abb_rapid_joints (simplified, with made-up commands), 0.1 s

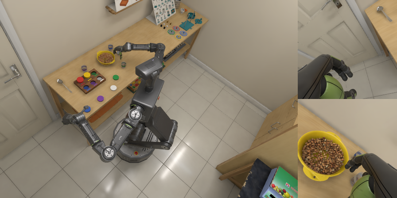R joints 84 85 -84 115 56 -69 62, 460 -435 99, 4 -1 -100, 91 -42 4, 73, tips 15 3 124, 24 91 126, 6 91 125, -10 41 65, -22 39 59. L joints 102 86 -90 114 81 -67 25, 446 389 165, -1 0 -100, -100 9 1, 26, tips 15 -26 125, 24 -67 126, 6 -67 126, -10 -40 66, -21 -39 60. Torso joints 336. Base. Camera -75 859 1551, 5 -55 -83, -92 -34 18
T_ROB_R: MoveAbsJ [83.6,84.6,-83.8,115.0,55.7,-68.8,61.6], v10, fine, tool0;
T_ROB_R: g_MoveTo 73.1;
T_ROB_R: Set_thumb [15.0,2.7,124.3];
T_ROB_R: Set_index [24.2,90.8,125.7];
T_ROB_R: Set_middle [6.4,90.8,125.3];
T_ROB_R: Set_ring [-9.7,40.7,65.5];
T_ROB_R: Set_little [-21.7,39.4,59.1];
T_ROB_L: MoveAbsJ [102.1,85.8,-89.6,113.7,81.1,-67.3,24.9], v10, fine, tool0;
T_ROB_L: g_MoveTo 26.2;
T_ROB_L: Set_thumb [15.3,-26.1,124.5];
T_ROB_L: Set_index [24.1,-67.2,125.5];
T_ROB_L: Set_middle [6.2,-67.4,125.6];
T_ROB_L: Set_ring [-9.6,-40.5,65.9];
T_ROB_L: Set_little [-21.4,-38.9,59.7];
Set_torso [335.7];
Set_base [0.0,0.0,0.0];

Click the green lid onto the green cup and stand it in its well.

T_ROB_R: MoveAbsJ [83.4,84.2,-83.7,116.4,54.8,-70.1,63.8], v60, fine, tool0;
T_ROB_R: g_MoveTo 73.0;
T_ROB_R: Set_thumb [14.8,3.0,124.3];
T_ROB_R: Set_index [24.3,90.6,125.7];
T_ROB_R: Set_middle [6.4,90.7,125.3];
T_ROB_R: Set_ring [-9.7,40.7,65.6];
T_ROB_R: Set_little [-21.5,39.4,58.5];
T_ROB_L: Set_thumb [15.2,-26.0,124.4];
T_ROB_L: Set_index [24.1,-67.7,125.5];
T_ROB_L: Set_middle [6.3,-68.0,125.6];
T_ROB_L: Set_ring [-9.6,-40.5,66.0];
T_ROB_L: Set_little [-21.2,-38.9,59.9];
